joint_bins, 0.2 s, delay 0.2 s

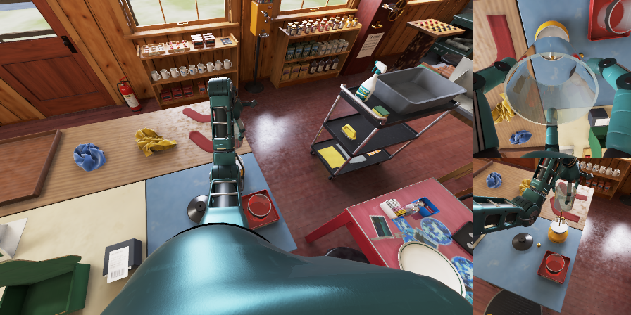R joints 14 47 88 -14 -97 -164, 605 -158 1181, 0 1 -100, -80 60 0, 104, tips 0 -61 153, 51 30 152, -52 30 152. Torso joints 825. Camera 100 -23 1710, 55 -18 -81, -31 -95 0

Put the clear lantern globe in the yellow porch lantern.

128 124 128 128 132 129 153 128 128 128 128 128 128 128 128 128 128
